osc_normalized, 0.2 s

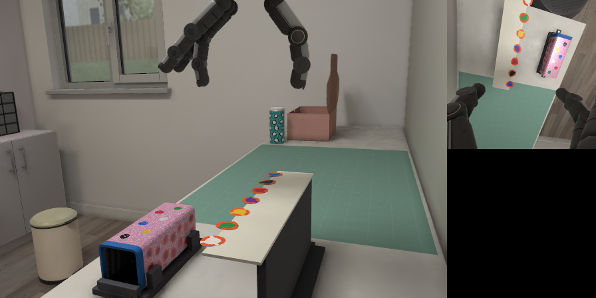R 527 -520 327, 1 5 -100, 23 97 5, 129, tips 0 -78 176, 30 125 157, 0 74 178, -30 125 157. Camera -75 -464 341, 98 -2 -22, -3 -100 -4

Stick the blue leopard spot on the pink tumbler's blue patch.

[0.029, 0.009, -0.018, 0.045, -0.019, -0.210, -0.49, 0.000, 0.022, 0.001, 0.000, 0.000, 0.000, 0.000, -0.044, 0.000, 0.000, 0.000, 0.000]
